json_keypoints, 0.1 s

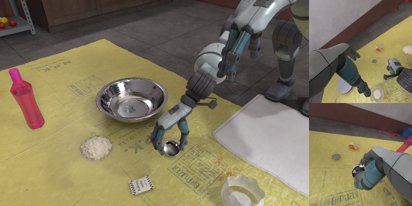R 911 -157 171, 18 23 -96, 86 -51 4, 54, tips 21 20 153, 30 94 155, 5 94 154. L 832 -15 541, 0 0 -100, -100 0 0, 119, tips 21 14 152, 30 -130 154, 6 -130 154. Camera 1333 205 802, -54 -58 -61, -73 69 0
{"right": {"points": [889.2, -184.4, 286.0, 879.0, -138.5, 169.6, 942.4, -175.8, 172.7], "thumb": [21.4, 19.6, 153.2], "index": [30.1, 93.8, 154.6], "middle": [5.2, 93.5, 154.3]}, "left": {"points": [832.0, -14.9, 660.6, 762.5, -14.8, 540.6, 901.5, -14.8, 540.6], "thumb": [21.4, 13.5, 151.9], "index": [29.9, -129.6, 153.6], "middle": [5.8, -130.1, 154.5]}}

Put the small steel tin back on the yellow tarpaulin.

{"right": {"points": [891.7, -167.1, 231.8, 897.8, -102.0, 127.0, 948.5, -131.5, 128.0], "thumb": [22.6, 38.3, 150.3], "index": [29.1, 81.3, 152.5], "middle": [5.5, 86.1, 152.4]}, "left": {"points": [832.1, -15.0, 660.8, 762.5, -14.9, 540.8, 901.5, -14.9, 540.7]}}
